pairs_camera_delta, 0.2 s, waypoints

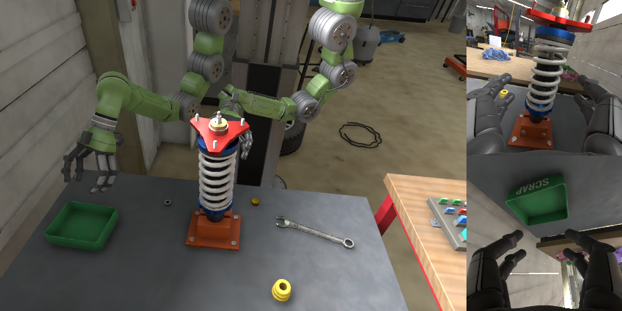R -387 70 744, -32 95 5, 91 32 -27, 66, tips 19 -41 147, 18 41 146, -18 41 147, -18 -40 146. L -26 -27 755, -8 65 -76, -97 -23 -10, 106, tips 18 61 147, 18 -61 147, -18 -61 147, -18 61 146. Base. Camera 726, 6 -75 -65

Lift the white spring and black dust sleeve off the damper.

R: position x=+0 y=+0 z=+0 thumb thumb_x=+0 thumb_y=-1 thumb_z=+0 index index_x=+0 index_y=+0 index_z=+0 middle middle_x=+0 middle_y=-1 middle_z=+0 ring ring_x=+0 ring_y=+0 ring_z=+0 | L: position x=-6 y=-3 z=-3 rotation rx=+0.0 ry=+0.2 rz=+0.3 grip=+1 thumb thumb_x=+0 thumb_y=+0 thumb_z=+0 index index_x=+0 index_y=+0 index_z=+0 middle middle_x=+0 middle_y=-1 middle_z=+1 ring ring_x=+0 ring_y=-1 ring_z=+1 | base forward=+0 left=+0 turn_left=+0.0
